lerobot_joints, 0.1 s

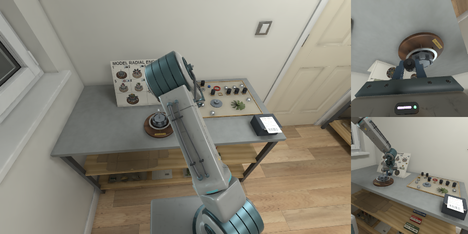R joints -31 46 -39 111 92 47 61, 613 93 110, 35 40 -85, -74 67 1, 28. Torso joints 518. Base. Head -5 48. Camera 2 143 768, 67 -6 -74, -9 -100 0
{"j1.pos": -30.9, "j2.pos": 45.9, "j3.pos": -39.3, "j4.pos": 111.4, "j5.pos": 91.8, "j6.pos": 47.2, "j7.pos": 60.6, "grip.pos": 26, "t1.pos": 517.7, "forward.pos": 0.0, "left.pos": 0.0, "turn_left.pos": 0.0, "pan.pos": -4.9, "tilt.pos": 47.9}

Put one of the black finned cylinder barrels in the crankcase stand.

{"j1.pos": -36.0, "j2.pos": 43.5, "j3.pos": -37.4, "j4.pos": 120.7, "j5.pos": 113.6, "j6.pos": 42.5, "j7.pos": 52.2, "grip.pos": 1, "t1.pos": 517.9, "forward.pos": 0.0, "left.pos": 0.0, "turn_left.pos": 0.0, "pan.pos": -4.9, "tilt.pos": 48.0}
